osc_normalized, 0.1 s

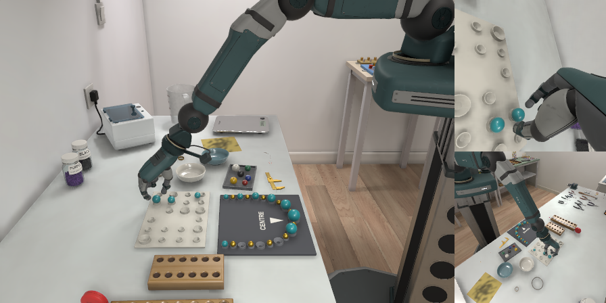R 653 336 40, 20 -23 -95, 60 80 -7, 17, tips 15 24 125, 15 69 126, 7 44 74. Camera 172 1036 570, 33 -83 -44, -93 -36 -1

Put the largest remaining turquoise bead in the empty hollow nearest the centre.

[0.000, 0.001, -0.022, 0.000, 0.000, 0.000, 0.65, 0.000, 0.000, 0.000, 0.000, 0.000, 0.000, 0.000, 0.000, 0.000]
